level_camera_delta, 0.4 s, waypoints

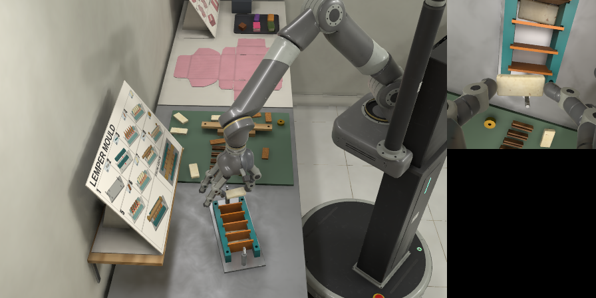R 16 1147 1053, -2 100 0, -96 -2 -27, 61, tips 0 -44 176, 30 101 174, 0 40 178, -30 100 173. Base. Camera 1269, -1 68 74, 100 2 0

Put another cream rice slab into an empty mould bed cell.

R496526439499509501485t500505500i500500499m500493499r500501500 B500500500
